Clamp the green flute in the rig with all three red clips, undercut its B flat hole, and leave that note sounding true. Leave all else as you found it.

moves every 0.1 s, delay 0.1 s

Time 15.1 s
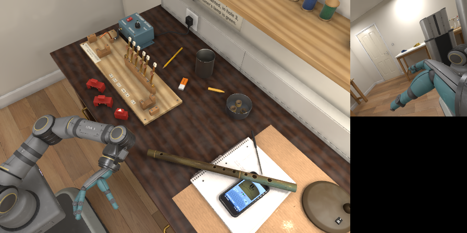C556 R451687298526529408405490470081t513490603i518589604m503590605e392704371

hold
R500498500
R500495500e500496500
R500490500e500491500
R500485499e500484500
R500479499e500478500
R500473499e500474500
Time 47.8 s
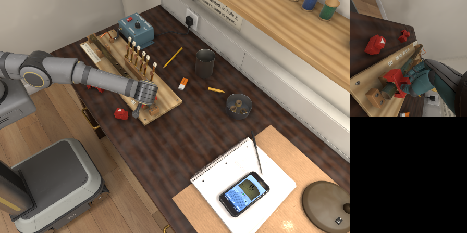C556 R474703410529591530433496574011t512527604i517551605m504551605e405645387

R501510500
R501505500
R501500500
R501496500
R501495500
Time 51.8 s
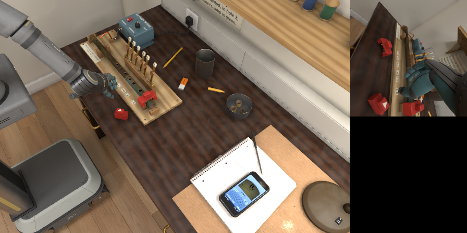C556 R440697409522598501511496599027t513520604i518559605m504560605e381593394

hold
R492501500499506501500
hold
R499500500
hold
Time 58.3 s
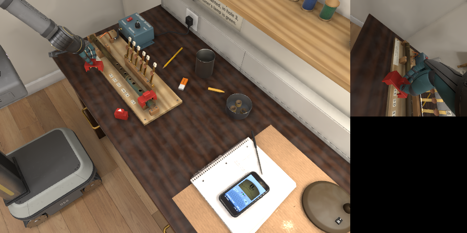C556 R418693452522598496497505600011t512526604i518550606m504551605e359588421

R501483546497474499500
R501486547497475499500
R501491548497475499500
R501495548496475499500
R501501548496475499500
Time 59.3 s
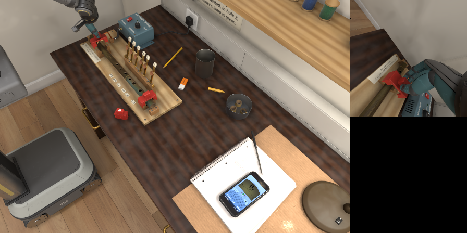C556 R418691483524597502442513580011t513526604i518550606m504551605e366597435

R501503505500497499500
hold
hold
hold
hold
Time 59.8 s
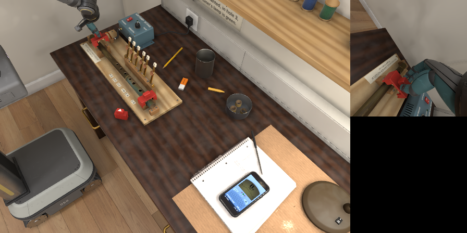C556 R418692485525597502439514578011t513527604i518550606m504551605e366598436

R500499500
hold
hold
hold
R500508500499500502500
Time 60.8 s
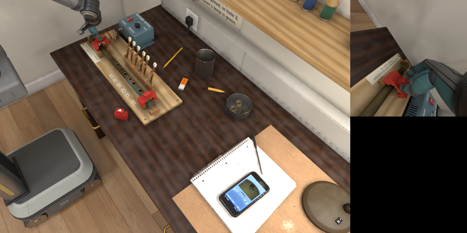C556 R418698485523597501439513578011t513527604i518550606m504551605e369602438

R502507497502500502500
R504505495505500504500
R506504493508500506500
R506506493510500508500
R504509495508500506500
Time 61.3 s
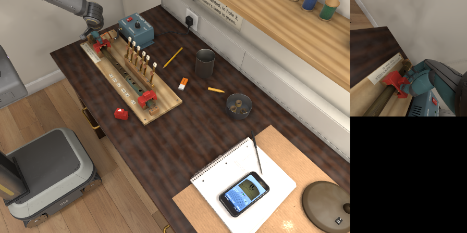C556 R419700483518598507439505579011t513527604i518550606m504551605e372605436

R502514497
R500515499503500502500i499490496
R500515499e508509497
R500514499e507508497
hold
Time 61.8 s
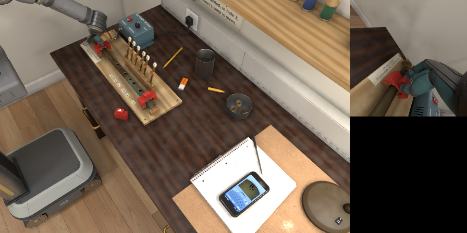C556 R419703483514598513439499579011t512526604i518549605m504550605e376608434

hold
hold
hold
R501507499
R501502499
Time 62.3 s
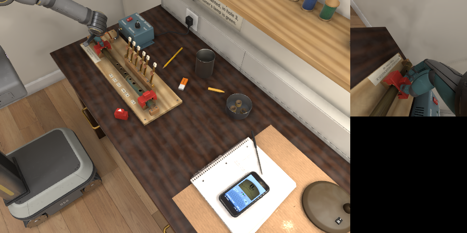C556 R419703483514598513439498579011t512526604i517549605m504550605e376608434

R501499499
R501496499499500500500
R501496499
hold
hold
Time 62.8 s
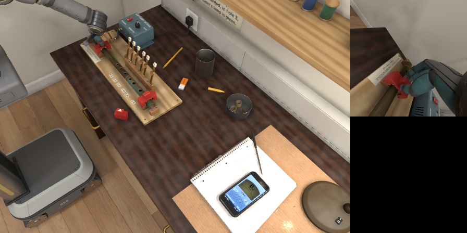C556 R419702483514598512439499579011t513527604i518550605m504551605e375607434

Rt501513496m500495498
hold
R500498499
R500499499
hold
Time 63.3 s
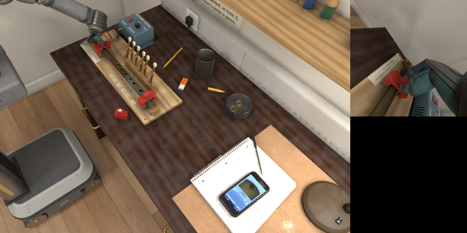C556 R419702483514598512439499579011t513526604i518550605m504551605e375607434

hold
hold
Rt500511497i499491497
Rt500505499i500496499m500498499
Rt500499500i500501500m500501500
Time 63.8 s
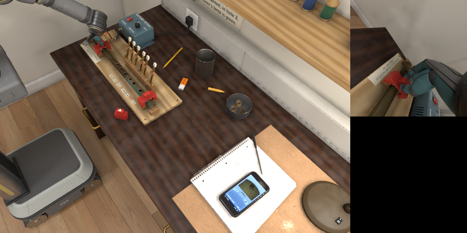C556 R419702483514598512439499579012t513526604i518551605m504551605e375607434

hold
Rt500498500i500502500m500502500
R500500500t500498500i500502500m500502500
Rt500496500i500505500m500505500
Rt500495500i500507500m500506500
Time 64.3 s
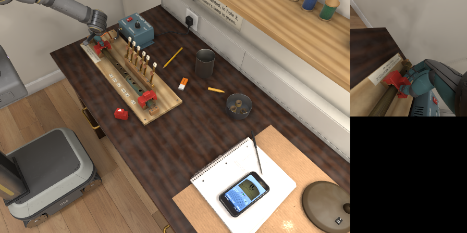C556 R419702483514598512439499579021t512522604i518555606m504556606e375607434

Ri500505500
hold
hold
hold
R500499499
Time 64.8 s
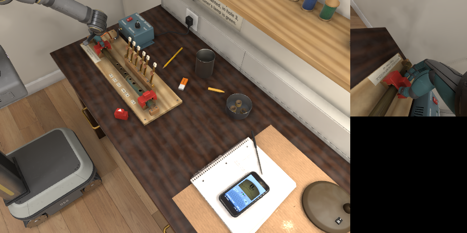C556 R419702483514598512439499579027t512519604i518559606m504559606e375607434

R499489497
R499477493500501500500
R503471478500505502500
R509473459500510503500
R517479442500515505500
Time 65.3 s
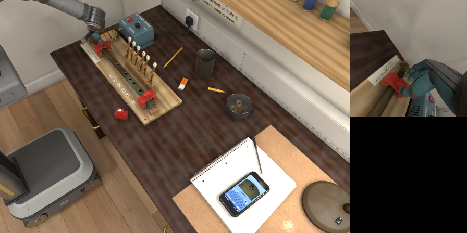C556 R420696479514598511442499581027t512519604i518559606m504559606e373602431

R521485432500518505500
R524490427499520505500
R525493425499520505500
R525497424499520506500
R526499424499520505500e510507471
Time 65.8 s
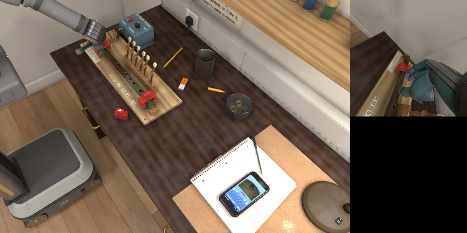C556 R428691453510599508463496593027t512519604i518559606m504559606e373600422

R526502424499520505500
R527503425498520505500
R527505425498520505500
R527507426498520505500
R526509425498520504500
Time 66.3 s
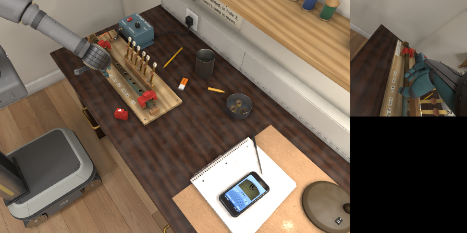C556 R439693422504600504491496599027t512519604i518559606m504559606e378605412

R526511426498520504500
R525513428498519503500
R524514432497518503500
R520513443497516502500
R515512456498513502500
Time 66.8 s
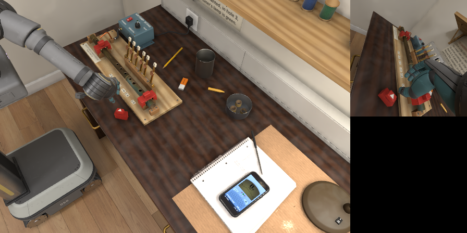C556 R448697399500600501512499599027t512519604i518559606m504559606e384616401

R510508471
R506505482499505501500
hold
hold
R501500499
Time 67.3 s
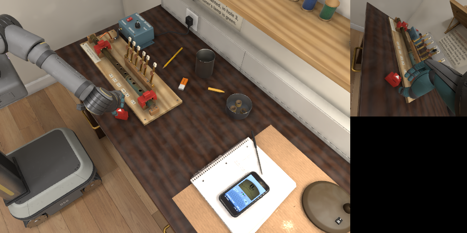C556 R450699391499600500520500598027t512519604i518559606m504559606e385621398

hold
hold
hold
hold
hold
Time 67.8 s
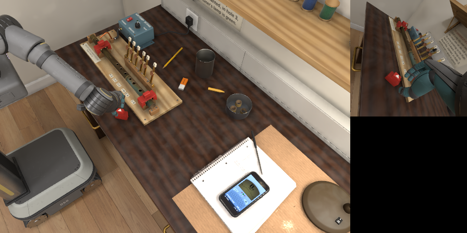C556 R451699391499600500520500598027t512519604i518559606m504559606e385622398

R500500501
hold
hold
R498515516500500499500
R496530528e502499509
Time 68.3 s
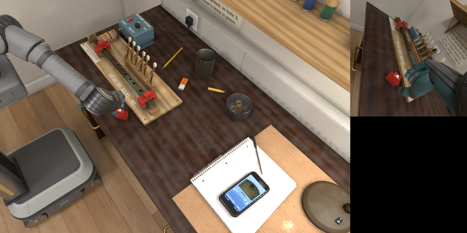C556 R451701392499600500520500598027t512519604i518559606m504559606e385621398

R495539531
R496538523
R497529512
R499519505
hold
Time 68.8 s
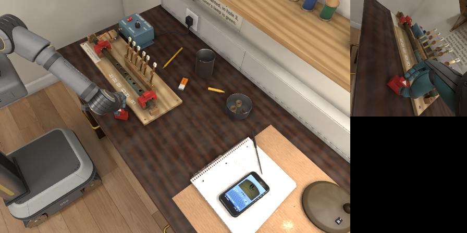C556 R449712399500600500520500598027t512519604i518559606m504559606e387624400

hold
hold
hold
hold
Rt500505501i500494500m500494500
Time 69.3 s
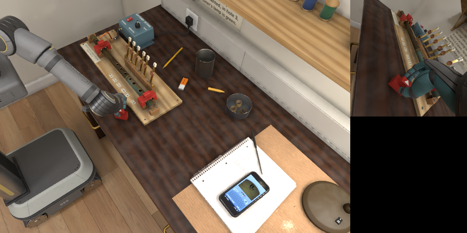C556 R449713399500600500520500598027t512519604i518559606m504559606e387625400

hold
Rt500505500i500494500m500494500
Rt500506500i500493500m500494500
Rt500506500i500494500m500494500
Rt500502499i500493499m500494499
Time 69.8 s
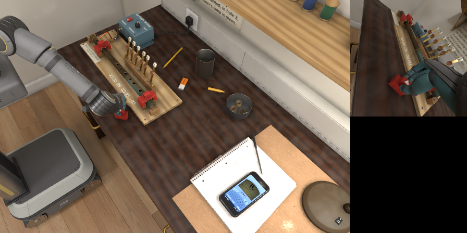C556 R449713399500600500520500598013t512525605i518551606m503551606e387624400

Rt501505498i500496498m500498498
Rt501511496i499494497m500498498
Rt502518495i499493497m500497498
Ri499492497
R498494501500501499500t501515495i500491497
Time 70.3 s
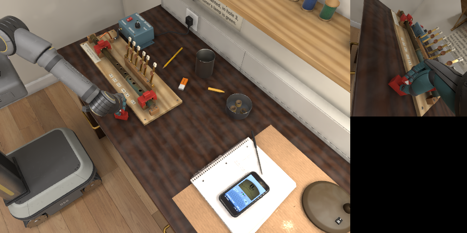C556 R449713399500600500520500598011t513527605i517550605m503550605e387625400

R496484503500503499500m500495498
R489477509500508499500
R479475518500515500500
R471478526500521500500
R465481532500525501500
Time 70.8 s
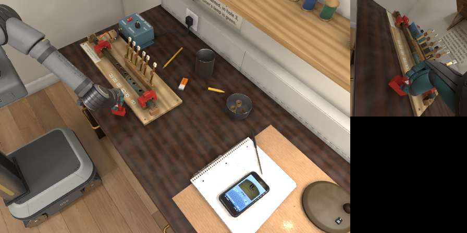C556 R444706404501600500535500594011t512527604i518550605m503551605e383613404

R464483536500527501500
R465484538500528501500
R466485540500528501500
R467485541500528501500
R469485542500527501500
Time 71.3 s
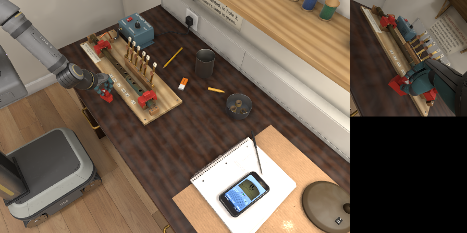C556 R432701417501600500563500578011t512527604i518550605m503550605e369595411

R470485543500527501500
R472486544500528501500
R473486544500528501500
R474487544500527500500
R475488542500526500500
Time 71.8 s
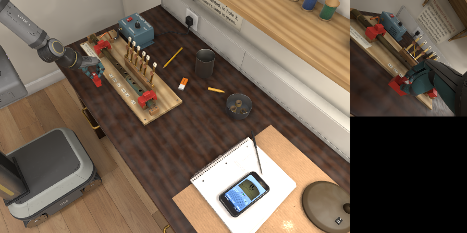C556 R422695433501600499586500551011t512527604i518550605m503551605e355585417

R477490541500525501500
R480492537500523502500
R482493535501521502500
R484493533501519501500
R485493534501519500500
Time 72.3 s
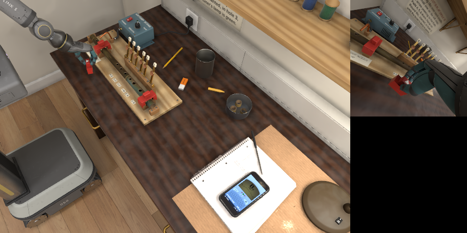C556 R414692447499600499598501522011t512527604i518550605m503551605e344583428

R486492536500519500500
R487491539500521499500
R487490544500523499500
R486490548500525499500e440537561
R485490552500526499500e440545557
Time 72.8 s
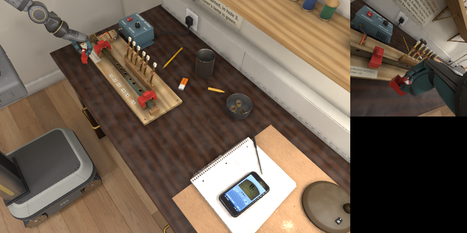C556 R409690459498600499600502497011t512527604i518550605m503551605e327589449

R485492554500527499500e446550551
R486494555501527499500
R487497554500528499500
R489500553500528500500
R490503552500528500500
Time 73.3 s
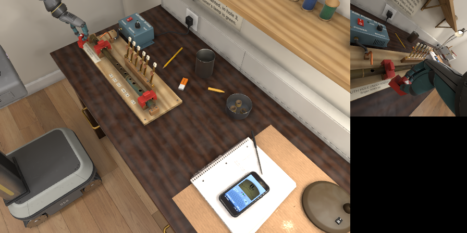C556 R403688481499600500591500459011t512527604i518550605m503550605e311607465

R493505552500528500500
R495508551500528500500
R497511551500528500500
R499514548500527500500
R501515541500523500500
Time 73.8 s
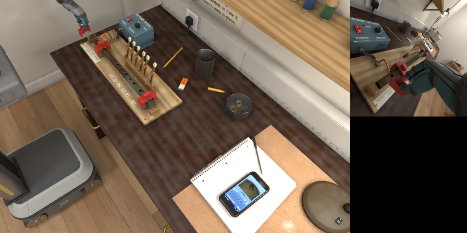C556 R402690499500600500573500432011t512527604i518550605m503551605e316624474

R502513531500518500500
R502510520500512501500
R502505511
hold
R501500502501501500500
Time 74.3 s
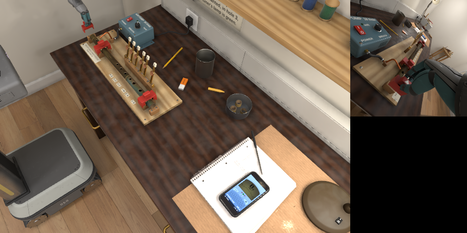C556 R402694507499600499561500421011t512527604i518550605m503551605e326631477

R501500500
hold
hold
hold
hold
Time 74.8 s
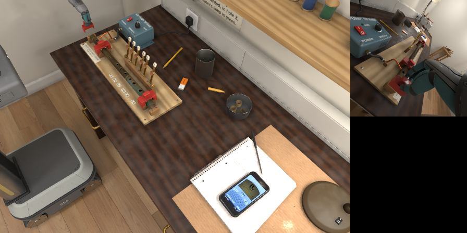C556 R402694507499600500561500420011t512527604i518550605m503551605e326631477

hold
R501499498
hold
hold
hold
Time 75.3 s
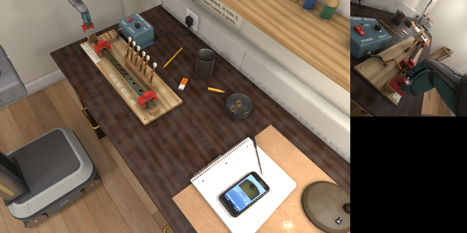C556 R402694507499600500561500420011t512527604i518550605m503551605e326631477

R502510497501501500500
R503520496502502499500
R503526496
R502524497t501514496i499490496m501495498
R502520497
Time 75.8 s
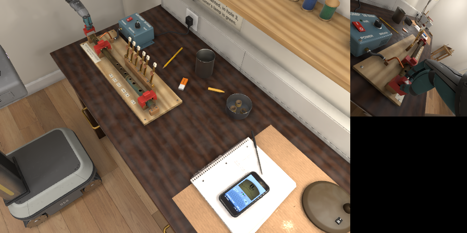C556 R403700506500600501559501420011t512527604i518550605m503551605e326633477

R502517497
R502516497
R501514498
R501514499
R501516499
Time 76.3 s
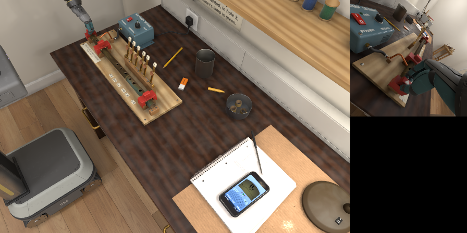C556 R403705506501600502559501419011t512526605i518549605m504549604e327636477

hold
hold
hold
hold
R500508500
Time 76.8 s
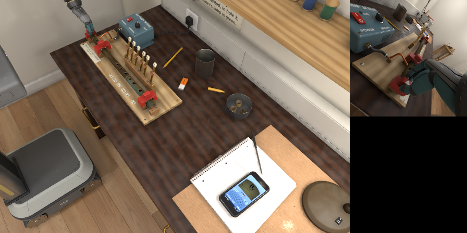C556 R403705506501600502559501420011t512524605i518548604m504548603e327636477

R500503500
R500499500
R500496500
R501496499
hold
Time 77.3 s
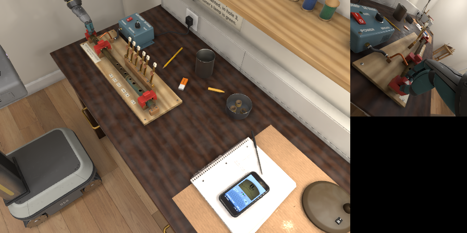C556 R403705506500600502559501419011t512525605i518548605m504549605e327635477

R501497499
hold
hold
Rt501508498i500496499m500498499
Rt500499500i500499500m500499500
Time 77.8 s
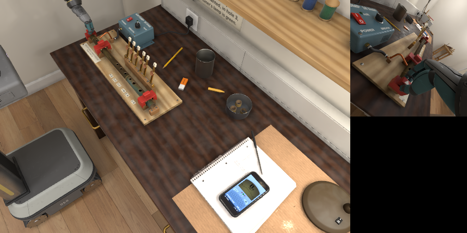C556 R403705506500600502559501419012t512524605i518549605m504550605e327635477

Ri500501500m500501500
Rt500499500i500502500m500502500
Rt500499500i500502500m500503500
Rt500498500i500503500m500503500
Rt501494499i500508500m500508500
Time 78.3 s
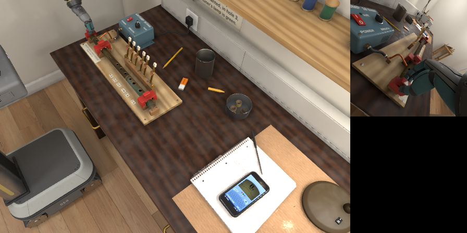C556 R403704506500600502559501419017t512522605i518551605m504552605e327635477

Rt501496499
Ri500506500
Rt501500500
R501494499t500501500e496500499
R502482498500499500500
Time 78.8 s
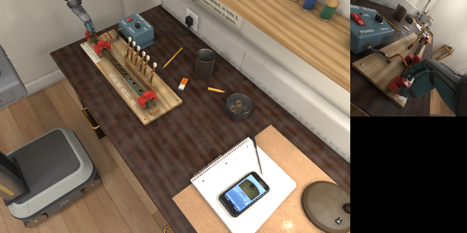C556 R403704506500600502559501420028t513519604i518559605m504559605e326635477

R508473493501494499500
R517469486502487498500
R527469478502481496500
R533471474502477495500
R536471472502475494500
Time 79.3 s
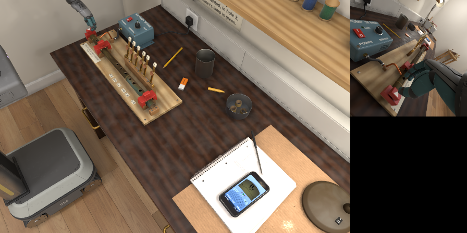C556 R409694501503600504571501430028t513519604i518559605m504559605e323628476

R536471471501474494500
R536472471501474494500
R536472471501474493500
R537472471501474493500
R537473471501474493500
